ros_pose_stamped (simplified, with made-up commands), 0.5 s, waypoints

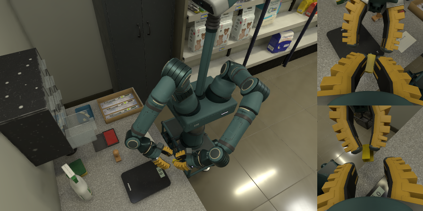R 367 -418 1093, 51 61 -60, 77 -64 0, 42. L 395 -380 1099, -53 -63 -57, -76 65 0, 12. Camera 758 -653 1990, -59 29 -75, 44 90 0
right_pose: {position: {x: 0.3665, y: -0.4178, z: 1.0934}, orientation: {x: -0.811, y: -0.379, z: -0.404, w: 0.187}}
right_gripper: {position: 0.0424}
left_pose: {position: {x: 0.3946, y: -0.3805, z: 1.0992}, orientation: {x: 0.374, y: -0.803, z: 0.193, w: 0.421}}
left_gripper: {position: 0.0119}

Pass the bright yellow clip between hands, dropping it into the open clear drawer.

right_pose: {position: {x: 0.3797, y: -0.4010, z: 1.0781}, orientation: {x: -0.813, y: -0.377, z: -0.402, w: 0.189}}
right_gripper: {position: 0.0405}
left_gripper: {position: 0.0092}
